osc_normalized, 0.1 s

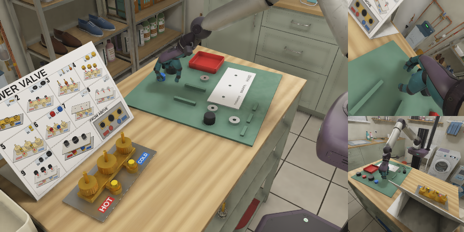R 722 35 932, -1 1 -100, 91 42 0, 46, tips 15 16 124, 24 77 125, 6 77 125, -10 40 66, -22 39 60. Base. Camera 117 830 1577, 45 -62 -64, -81 -59 0

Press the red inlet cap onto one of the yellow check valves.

[0.072, -0.133, -0.005, 0.004, 0.003, -0.117, 0.04, 0.000, 0.000, 0.000, 0.000, 0.000, 0.000, 0.000, 0.000, 0.000, 0.000, 0.000, 0.000, 0.000, 0.000, 0.000, 0.000, 0.000, 0.000]
